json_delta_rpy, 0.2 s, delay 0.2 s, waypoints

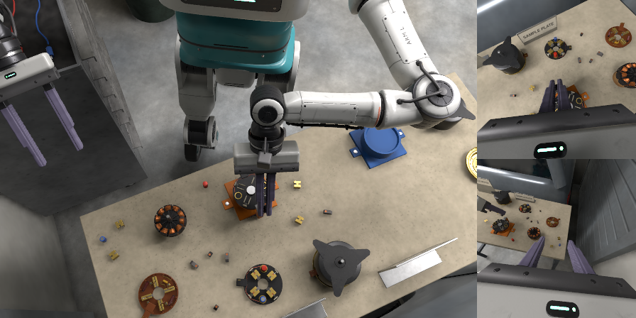R 479 -280 1113, 61 42 -67, 56 -83 0, 60. L 496 118 938, 52 9 -85, 17 -99 0, 7. Base. Camera 727 73 1788, -37 -3 -93, -11 99 1

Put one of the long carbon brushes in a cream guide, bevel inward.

{"right": {"position": {"x": 0.1, "y": -0.1, "z": 0.0}, "rotation": {"roll": 0.0, "pitch": -0.2, "yaw": 0.1}}, "left": {"position": {"x": -15.8, "y": -26.2, "z": 6.8}, "rotation": {"roll": -0.2, "pitch": -0.1, "yaw": -16.4}, "grip": 0.00}}
